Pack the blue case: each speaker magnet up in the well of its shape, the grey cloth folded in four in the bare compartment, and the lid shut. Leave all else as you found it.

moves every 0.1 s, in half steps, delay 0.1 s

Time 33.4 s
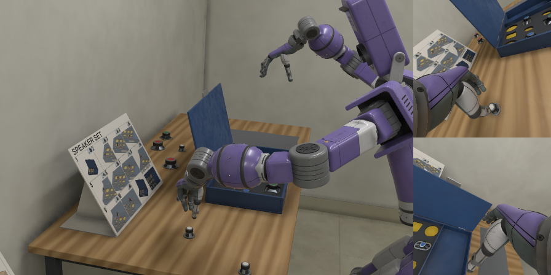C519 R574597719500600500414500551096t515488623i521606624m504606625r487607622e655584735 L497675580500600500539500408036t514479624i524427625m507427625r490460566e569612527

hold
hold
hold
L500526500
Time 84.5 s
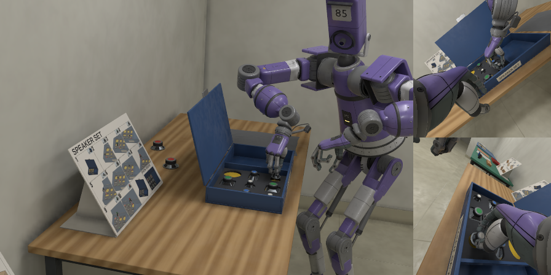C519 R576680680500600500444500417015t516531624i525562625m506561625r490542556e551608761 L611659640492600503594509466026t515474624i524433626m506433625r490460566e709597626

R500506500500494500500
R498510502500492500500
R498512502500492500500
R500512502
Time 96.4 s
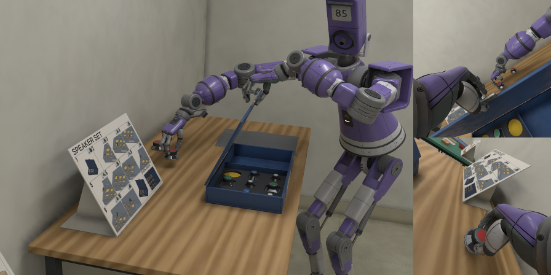C519 R474676720494600494432491427038t514521624i524573625m507574625r490541557e549609782 L548614691474596507593527476018t515470625i524437625m506436626r490460566e634599629

R552452572 L433482518498500498500
R564476586e528458615 L432488520498500498500
R570488587e538466611 L431492518500500498500
R570496587 L433496516500500498500
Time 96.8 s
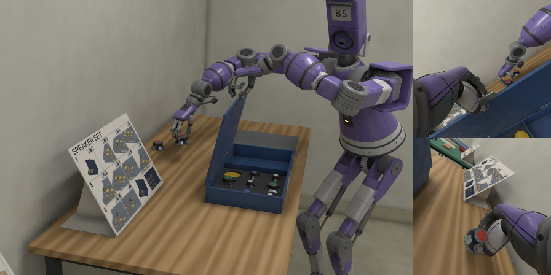C519 R483667733493600494432491427038t514521624i524573625m507574625r490542556e552597804 L536610694476597506594525475017t515468624i524437625m506436626r490460566e623595637

R568496587 L433500516t499500500
R570496591 L428504520498500500500t500501500
R572496589 L428506520498500498500
R574496586 L441508516t500501500
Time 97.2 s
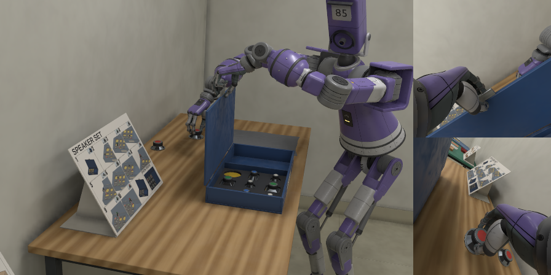C519 R498666752494600494432491427038t514521624i524573625m507574625r490542556e563595826 L521610698478597506594523475017t515468624i524437625m506436626r490460566e613593648

R582494579 L454510511
R589492568 L467508507
R597492557e598526565 L475508506500498500500t500501500m500501499
R601492539e597530555 L483504504
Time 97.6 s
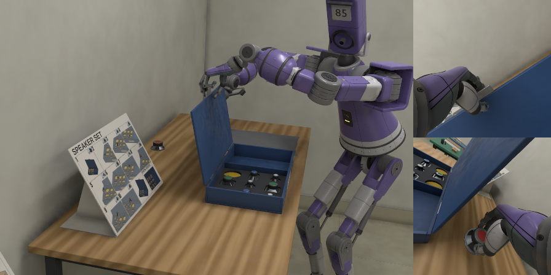C519 R518665770494600493432491427038t514521624i524573625m507574625r490542556e582599844 L510612701479598506594521475018t515469624i524436625m506436626r490460566e606593658

R608492524e595528544 L490502503t500504501i500497500m500497500
R612492510e592524536 L494492499t500506500i500495500m500493500
R609492500e579516524 L498484502i500495500
R586492492e559512515 L496472501m500497500
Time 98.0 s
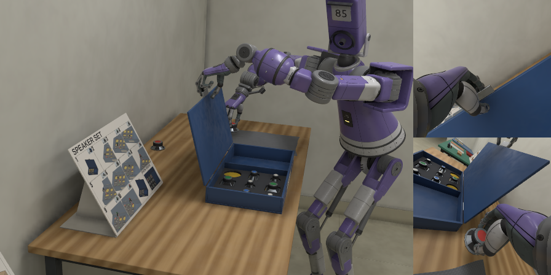C519 R541663774494600493432491427038t514521624i524573625m507574625r490542556e602605853 L508612701480598506595521476026t515474624i524433625m506432625r490460566e605592661

R563494485e533508507 L493462503
R527500466500500498500e480500495 L498464500
R500500441e432494482 L508462497
R482500418e386474463 L536470489500500502500
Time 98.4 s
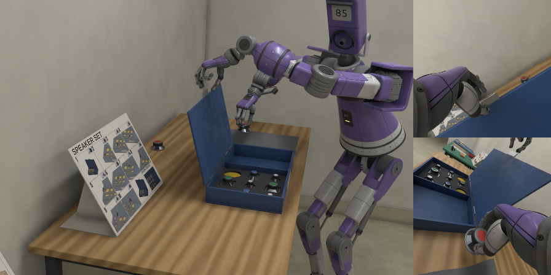C519 R552662770494600494432491427038t515521624i524573625m507574625r490542556e608607855 L507605702479598506595522476030t514475624i524431625m506430625r490460566e604588663

R478498404500502500500 L563476481e536494434
R479498394e360454423 L587486474500500502500e553502417
R479498394e370454408 L591498473502500502500e558508420
R479498394e384458396 L569516472502496500500e547518438
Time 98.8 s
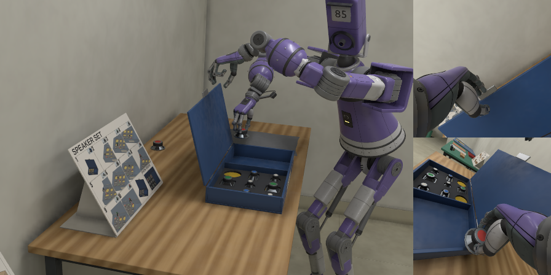C519 R547662748494600494432492427038t515521624i524573625m507574625r490542556e582601844 L521599698477597505594524476030t514475624i524431625m506430625r490460566e611587652

R481502394t503521495r500501500 L542546464501492494500e532526458
R477498396500502500500 L528560458499488492500
R479498396 L530570450499484492500
R481498396 L532576446499482490500
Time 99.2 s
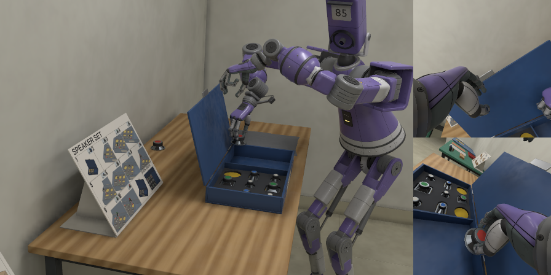C519 R542663726495600495431492428038t515521624i524573625m507574625r490543556e560593821 L530609690479598504596521482030t514475624i524431625m506430625r490460566e619591641

R479498394 L532576446499482490500
R479502396498502502500e467496390 L532576448499482492500
R480510402 L532576448499482492500
R484534417 L532576446499482492500e540530474
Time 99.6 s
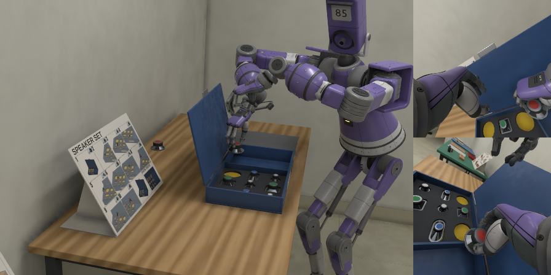C519 R538663703494600494430492429038t515521624i524573625m507574625r490543556e550591797 L537626678485599501599515496030t514475624i524431625m506430625r490460566e627600634

R487558435 L530572448499484492500e538524477
R491564464500500500500 L524558459499488494500
R496558487 L518542470499490494500
R498542500 L510522485
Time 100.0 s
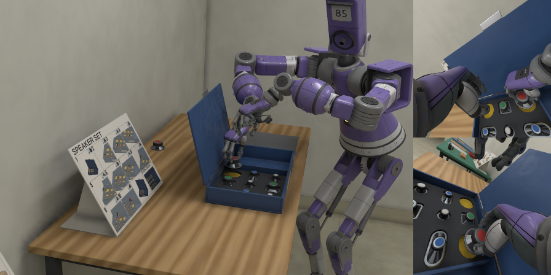C519 R535675691495600494430492429038t515521624i524573625m507574625r490543556e548598781 L543640668490600500599510507030t514475624i524431625m506430625r490460566e635605629

R500524502
R500508502 L500500500
R500502502
hold
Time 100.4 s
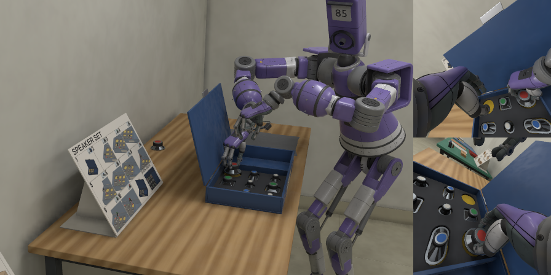C519 R535680691494600494430492429038t515521624i524573625m507574625r490543556e548602780 L544641667492600499599509508030t514475624i524431625m506430625r490460566e636607628

hold
R500502500
R502506500
R502508500
R502508500e500502498
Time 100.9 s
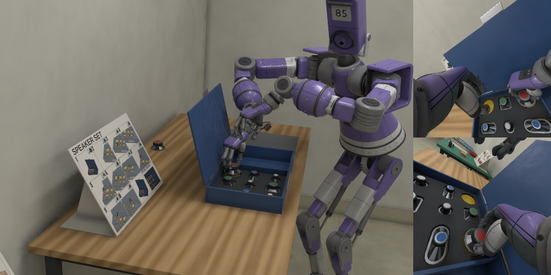C519 R535680691494600494430492429038t515521624i524573625m507574625r490543556e548603780 L544641667492600499599508508030t514475624i524431625m506430625r490460566e636607628

R502510500e501502496
R500510500e500504498
R500512502e500506498
R500512502e500506498
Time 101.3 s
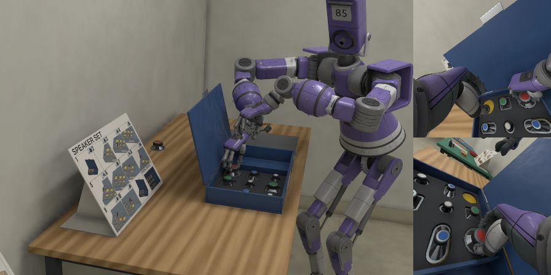C519 R536682691494600494430492429038t515521624i524573625m507574625r490543556e548604780 L544641667492600499599509508030t514475624i524431625m506430625r490460566e636606628

R500506500
R500502500t501520495
R500502500t500510498i499495499m500495499
Rt501500500i500500501m500499500
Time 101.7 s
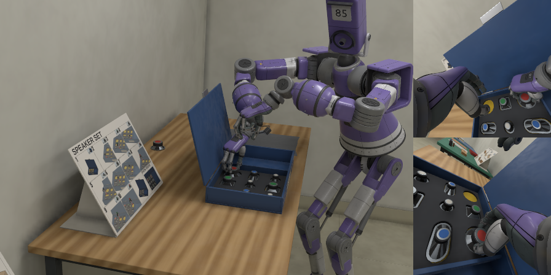C519 R536684691494600494430492429038t515521624i524573625m507574625r490543556e548604779 L544641667492600499599508508030t514475624i524431625m506430625r490460566e636607628

Rt500499500i500501500m500501500
Rt500499500i500502500m500502500
Rt500499500i500502499m500502500
Rt500498500i500503500m500503500
Rt500496500i500504500m500504500r500499504
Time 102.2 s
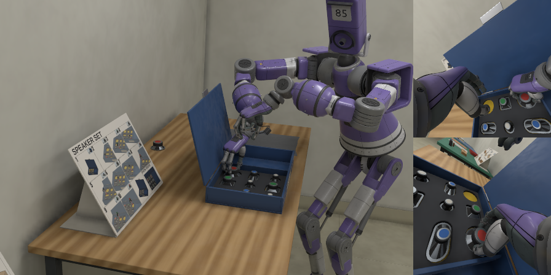C519 R536684691494600494430492429043t515518624i524576625m507576625r490543556e548605779 L544641667492600499599508508030t514475624i524431625m506430625r490460566e636607628

Rm500502500r500498506
Rr500497507
Rr500499505
Rr500499504
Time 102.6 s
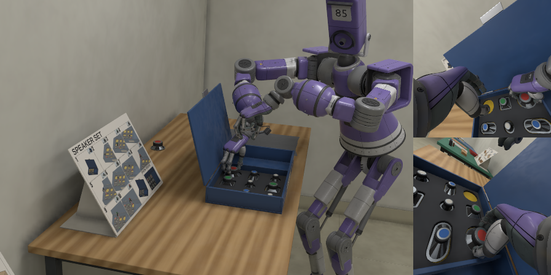C519 R536684691494600494430492429050t515515624i524579626m507579625r490540563e548605779 L544641667492600499599508508030t514475624i524431625m506430625r490460566e636607628

Ri499500500r500500502
hold
hold
R500472500 L514500476
R500444502r500500501 L530500450
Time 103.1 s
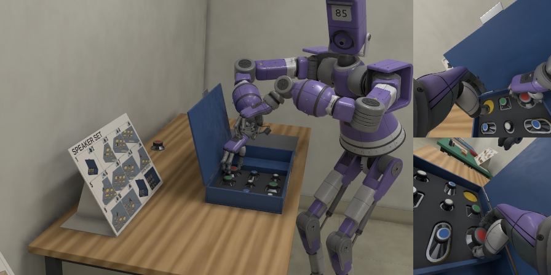C519 R536684691494600494430492429050t515514624i523579626m507579625r490540565e548605779 L544641666492600499599508508030t515475624i524431625m506430625r490460566e636607628

R501418504e499448520 L543500429
R504410513t500497500i500503500m500503500e500438524 L548500418
R507416537502502498500t500495500i500505500m500505500e504442543 L549500412
R511432564505504495500e511452566 L551502412e576494477
